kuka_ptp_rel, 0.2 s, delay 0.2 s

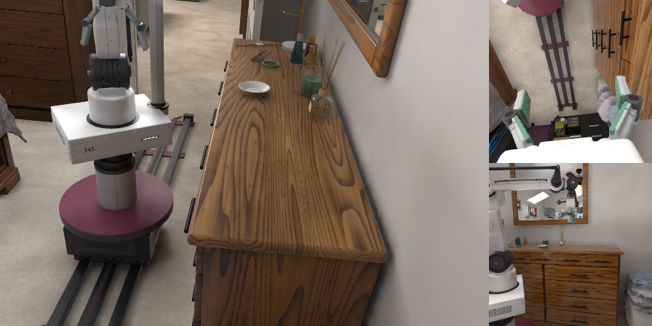R joints 13 -6 85 0 90 20, 482 -105 510, 0 0 -100, 54 84 0, 126. Torso joints 66. Camera 1530 -411 841, -71 49 -52, 52 85 8

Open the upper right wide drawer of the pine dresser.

PTP_REL {A1 -0.10, A2 0.08, A3 5.94, A4 3.69, A5 -1.55, A6 0.06}
GRIP(86.0)
